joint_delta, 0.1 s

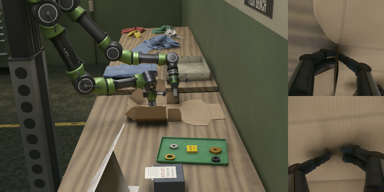R joints -22 14 75 37 -72 105, 535 31 0, 8 1 -100, -1 -100 -1, 23, tips 0 -20 125, 12 19 129, -12 21 127. L joints 0 32 53 40 -84 84, 666 154 28, 7 0 -100, -1 -100 0, 0, tips 0 9 141, 12 -7 136, -12 -7 136. Torso joints 651. Base. Camera 572 -1882 819, -4 94 -35, 100 3 -5

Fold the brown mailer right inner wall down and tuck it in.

R501499478499514488502t500499503i500502501m500501503 L500503494500501499500t500485496i500512495m500512495 T499 B500500500
